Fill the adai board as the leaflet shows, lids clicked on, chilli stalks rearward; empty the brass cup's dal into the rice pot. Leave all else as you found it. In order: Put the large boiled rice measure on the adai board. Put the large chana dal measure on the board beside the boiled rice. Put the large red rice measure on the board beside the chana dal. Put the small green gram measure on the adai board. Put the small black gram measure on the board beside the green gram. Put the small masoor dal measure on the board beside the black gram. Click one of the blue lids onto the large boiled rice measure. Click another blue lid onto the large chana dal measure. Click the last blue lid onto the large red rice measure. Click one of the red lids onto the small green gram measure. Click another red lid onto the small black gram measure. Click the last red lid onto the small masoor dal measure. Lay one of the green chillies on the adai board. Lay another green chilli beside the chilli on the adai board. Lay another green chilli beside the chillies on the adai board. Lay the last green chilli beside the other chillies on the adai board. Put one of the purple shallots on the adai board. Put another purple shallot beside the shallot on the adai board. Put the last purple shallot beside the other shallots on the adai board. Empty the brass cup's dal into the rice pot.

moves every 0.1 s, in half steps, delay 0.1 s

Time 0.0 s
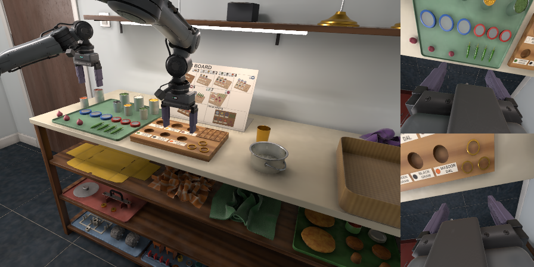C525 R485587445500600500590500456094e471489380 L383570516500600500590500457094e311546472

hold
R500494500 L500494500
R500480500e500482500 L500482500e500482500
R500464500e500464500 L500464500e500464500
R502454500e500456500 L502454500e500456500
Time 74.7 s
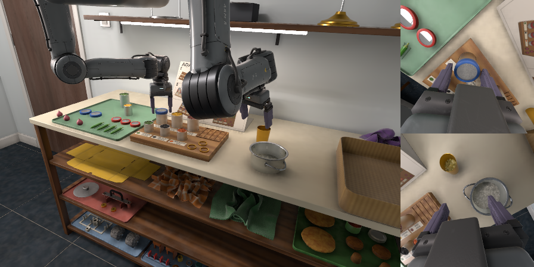C525 R554583456525594523566500425094e507531364 L459600518500600500597500526067e393540459

L496492502500498500505
L493474503
L469468510500498500500
L437474521500496500500
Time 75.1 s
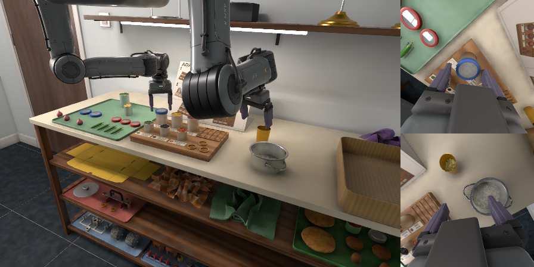C525 R555583456525594523566500425094e507531364 L457596519500600500596500527072e390540459

L409488528500494500500
L397502534500492500500
L391510537500492500500
L389512538500494500500
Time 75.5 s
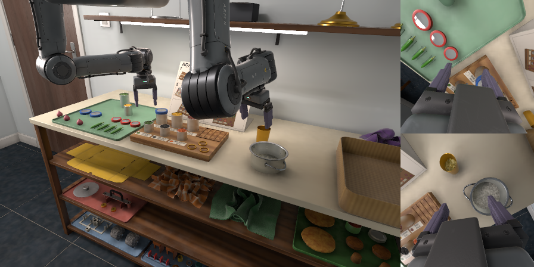C525 R554583456525594523566500425094e507531364 L435595526501600500595499532072e385540452

L388512538500494500500
L388514538501492502500
L389514536501492502500
L389514536501492502500
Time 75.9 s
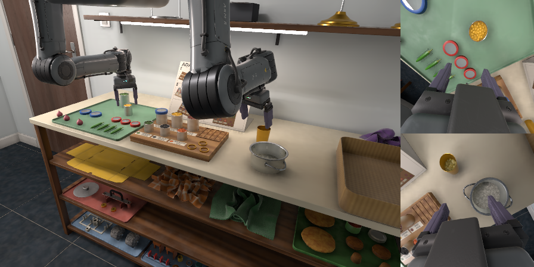C525 R554583456525594523566500425094e507531364 L410598534501600500593499537072e388540447

L389512538501492502500
L390512539500492500500
L390514539500492500500
L392518539501494502500
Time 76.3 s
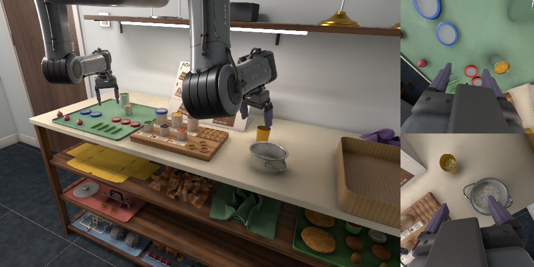C525 R554583456525594523566500425094e507531364 L385601542501600500590499543072e393540453

L408524531501494502500
L435532522
L462534514501498502500
L486526507
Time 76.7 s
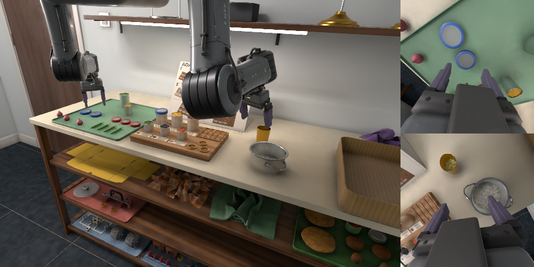C525 R554583456525594523566500425094e507531364 L370608548500600500589499546072e393540461

L498516501
hold
hold
L500500500
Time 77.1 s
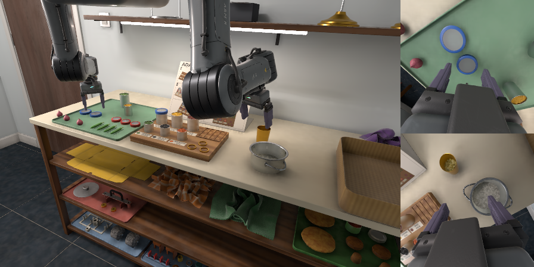C525 R554583456525594523566500425094e507531364 L369610548500600501589500546072e393540462

hold
L500508500
L502520499500498500500
L503530501
L503536501
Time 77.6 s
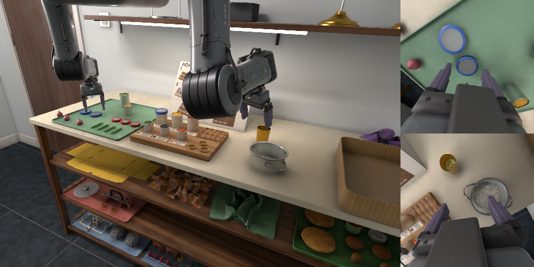C525 R554583456525594523566500425094e507531364 L370614548500600500589500546072e394540462

L500532500500500500460
L499520498500500500460
L500510500500500500460
hold
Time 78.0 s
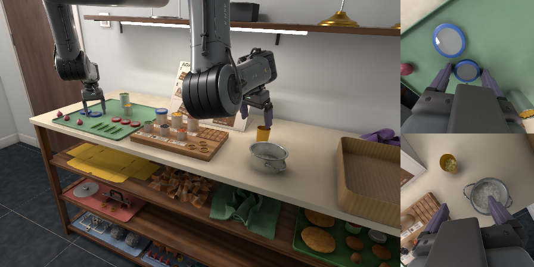C525 R554583456525594523566500425094e507531364 L370619548500600500589500547072e394540464

hold
L498500501500500500460
L500500500500500500490
L500500500500500500490
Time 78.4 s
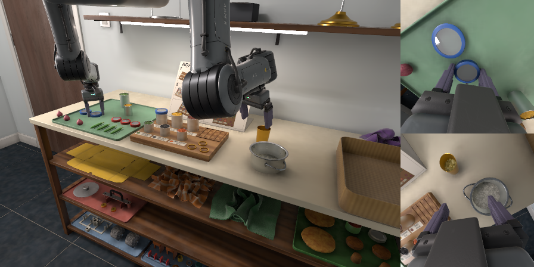C525 R554583456525594523566500425094e507531364 L370619548500600500589500547057e394540464

L500500500500500500490
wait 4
L504478498
L513456494
L543444484500502500500
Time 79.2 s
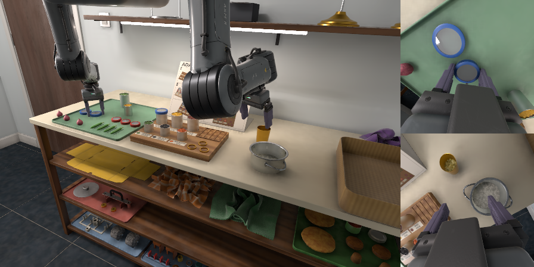C525 R554583456525594523566500425094e507531364 L370615548500600501589500547057e394540462

L577444472498506501500
L603454464497508499500
L612468462499508498500
L616474460499508498500
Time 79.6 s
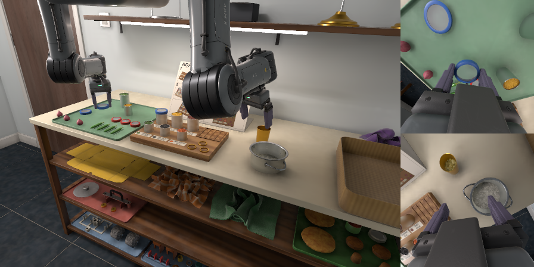C525 R554583456525594523566500425094e507531364 L385605542499600500590500543057e393540453

L617476457499508498500
L618478459500508500500
L618478459500508500500
L618478459499508498500
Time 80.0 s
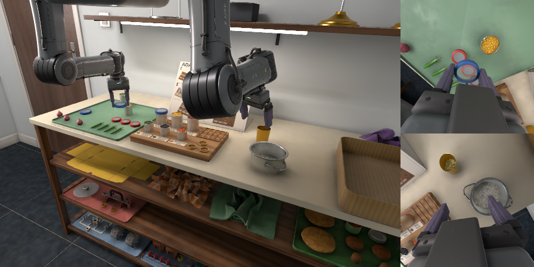C525 R554583456525594523566500425094e507531364 L414599532499600500593501537057e385540448

L618478459499508498500
L619478461499508498500
L619476461499508498500
L618476459500508500500
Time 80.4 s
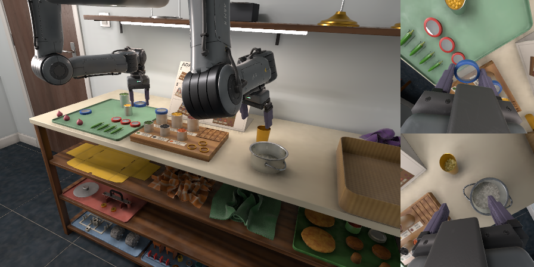C525 R554583456525594523566500425094e507531364 L440594523500600500595500531057e384540455

L616478460500508500500
L617480462499508498500
L614484461497508499500
L595500468500508500500
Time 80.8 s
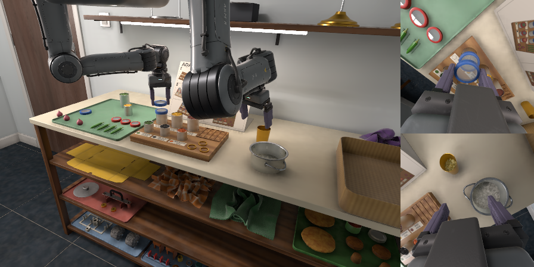C525 R554583456525594523566500425094e507530364 L465589514500600500597500526057e394540465

L569516478
L536522487499502498500
L513520494
L500514500
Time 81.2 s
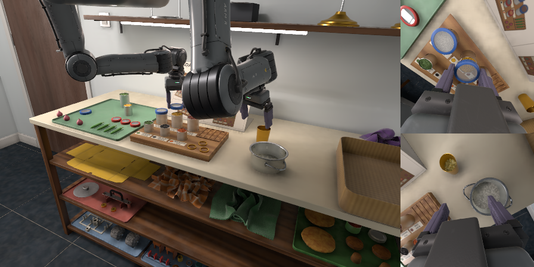C525 R555583456526594523566500425094e507531364 L478592510500600500597500523057e401539465

L498506501
L500502500
hold
hold
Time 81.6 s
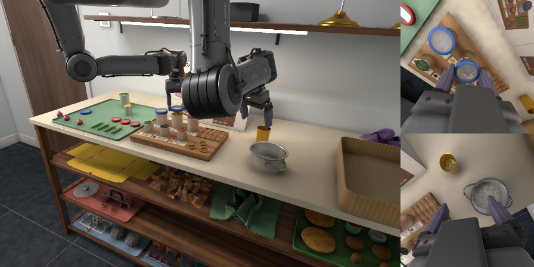C525 R554583456525594523566500425094e507531364 L478594510500600500597500523057e401539465

hold
L500510500
L500520500
L502522499
L502522499
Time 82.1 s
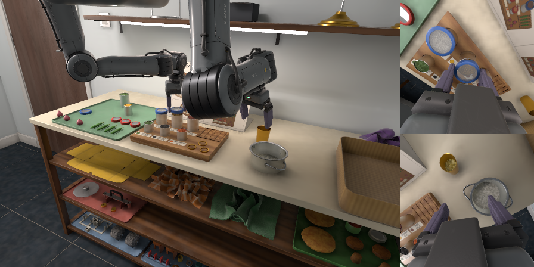C525 R554583456525594523566500425094e507531364 L478597510500600500597500522057e402539464

L500522500
L498522501
L498526501
L501522497
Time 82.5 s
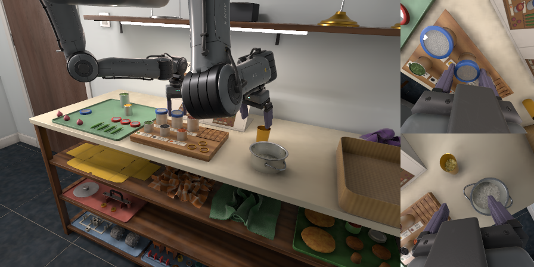C525 R554583456525594523566500425094e507530364 L478600510500600500597500522057e403539462

L499524498
L499520498
L499510498
L499502498
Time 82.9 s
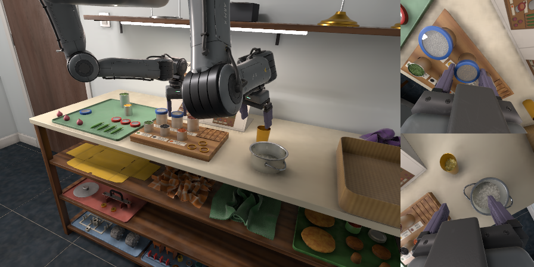C525 R554583456525594523566500425094e507530364 L478601510500600500597500523057e403539462

L499500498
hold
hold
L501500497500500500511
hold
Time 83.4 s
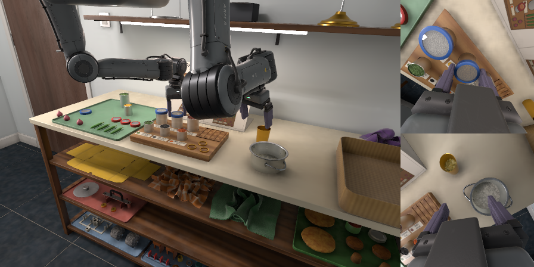C525 R554583456525594523566500425094e507531364 L478601510500600500597500523057e403540462

hold
hold
L500500500
hold
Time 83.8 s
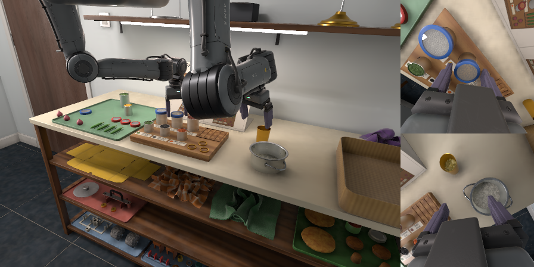C525 R554583456525594523566500425094e507531364 L478601509500600500597500523068e403540462

L498496501500500500505
L493480503500498500500
L481464507
L446466522500494500500
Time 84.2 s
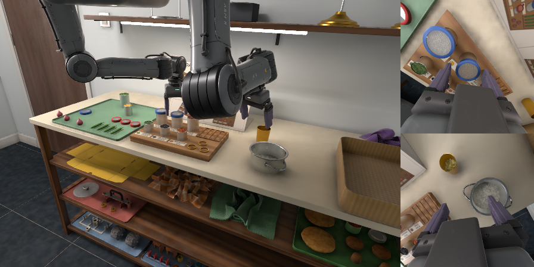C525 R555583456525594523566500425094e507531364 L476596510500600500597500523073e400540463

L412478534500490500500
L388492540500490500500
L381502544498490501500
L379508545499488503500
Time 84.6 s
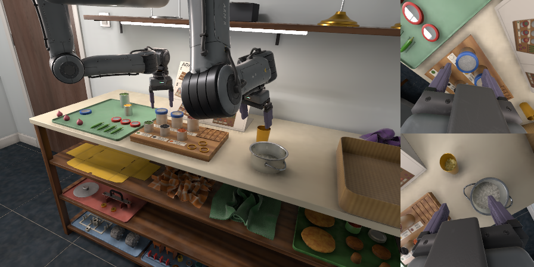C525 R554583456525594523566500425094e507531364 L453594519501600500595499531073e388540458

L381508544501488502500
L379508545501488502500
L379508545500488500500
L380508546500488500500
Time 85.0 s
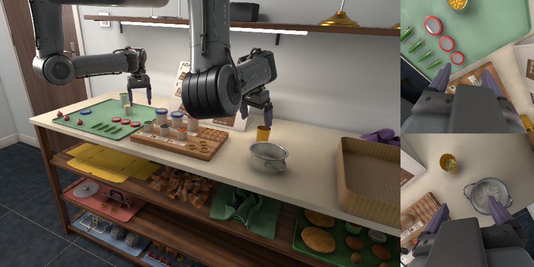C525 R554583456525594523566500425094e507531364 L427595528501600500592500539073e385540450

L382508546501488502500
L380508546501488502500
L379508545501488502500
L381508544501488502500
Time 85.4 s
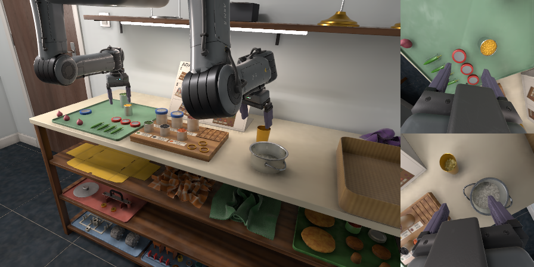C525 R554583456525594523566500425094e507531364 L400597538500600500588500548073e389540450

L380508546501490502500
L381506548500490500500
L382508546500488500500
L382514546501488502500
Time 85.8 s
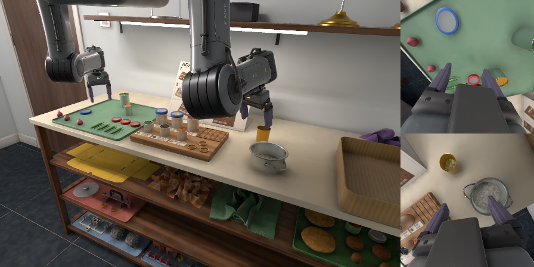C525 R554583456525594523566500425094e507531364 L374599548501600500584500555073e391540460

L388522543501488502500
L414536534
L445546524500494500500
L475542512
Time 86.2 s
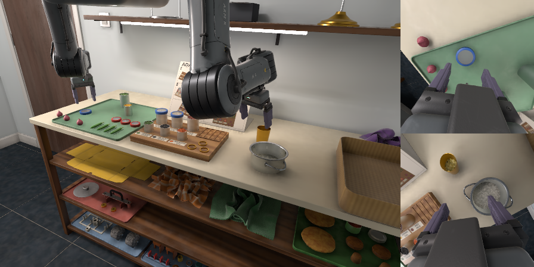C525 R554583456525594523566500425094e507531364 L354606555501600499580500560073e388539473

L494528505
hold
hold
L500502500
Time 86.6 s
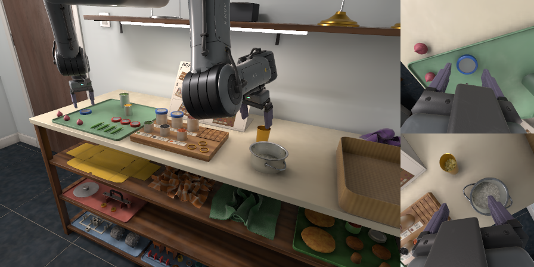C525 R554583456525594523566500425094e507531364 L353609556500600500579500561073e388538475

L500502500
L502502499
L502512499
L502526499
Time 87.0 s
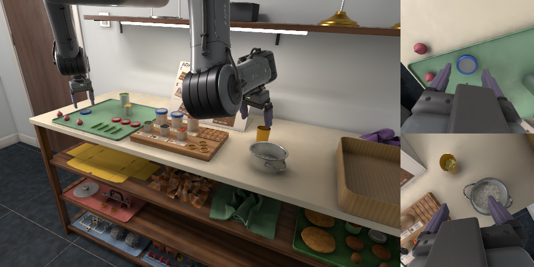C525 R554583456525594523566500425094e507531364 L353611556500600500579500561073e388538475

L502536499
L503536501501500502460
L501526502501500502460
L500514500500500500460
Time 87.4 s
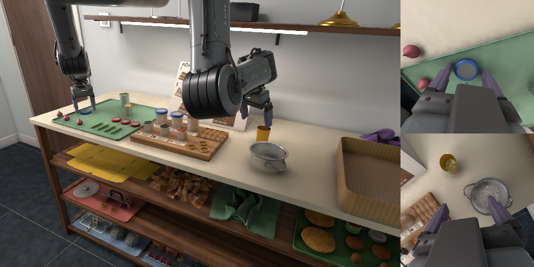C525 R554583456525594523566500425094e507531364 L354618556500600500579500561073e389538477

L500506500
L500502500
L500500500500500500460
L500500500500500500490
